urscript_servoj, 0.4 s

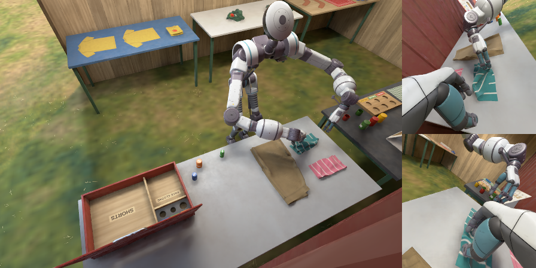R joints 79 35 -68 91 98 -60 -58, 676 8 31, 0 16 -99, -14 98 15, 32, tips 21 32 153, 30 84 155, 6 85 154. L joints 73 58 -51 104 86 -63 -25, 695 257 120, -1 0 -100, -51 86 1, 50, tips 21 -23 153, 30 -93 155, 6 -93 155. Torso joints 468. Base. Camera 1280 -1078 1369, -57 25 -78, 39 92 0
servoj([1.3851, 0.6093, -1.1936, 1.5916, 1.7158, -1.0537, -1.0073]) # right
rq_move(186) # right
set_thumb([0.021, 0.032, 0.153]) # right
set_index([0.030, 0.084, 0.155]) # right
set_middle([0.006, 0.085, 0.154]) # right
servoj([1.2698, 1.0204, -0.8958, 1.8101, 1.4951, -1.0915, -0.4390]) # left
rq_move(149) # left
set_thumb([0.021, -0.023, 0.153]) # left
set_index([0.030, -0.093, 0.155]) # left
set_middle([0.006, -0.093, 0.155]) # left
set_torso([0.468])
set_base([0.000, 0.000, 0.0000])

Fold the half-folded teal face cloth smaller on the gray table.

servoj([1.3922, 0.6594, -1.1997, 1.6933, 1.5772, -0.9524, -0.7132]) # right
rq_move(176) # right
set_thumb([0.021, 0.029, 0.153]) # right
set_index([0.030, 0.087, 0.155]) # right
set_middle([0.006, 0.087, 0.154]) # right
servoj([1.2425, 1.0413, -0.9003, 1.8923, 1.3135, -1.0372, -0.1303]) # left
rq_move(148) # left
set_middle([0.006, -0.093, 0.154]) # left
set_base([0.000, 0.000, 0.0001])
